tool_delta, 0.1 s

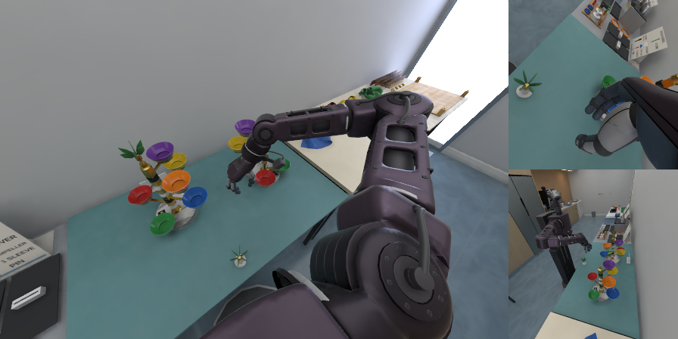R -34 436 305, 11 99 6, -91 13 -40, 28, tips 13 19 104, 20 60 106, 5 60 105, -8 34 55, -18 33 50. Base. Head -36 49. Camera 708, 0 76 65, 100 0 0

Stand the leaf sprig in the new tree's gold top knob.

R499501500t499500500i501500500m500500500r500500499l500500500 B474503500 E500500
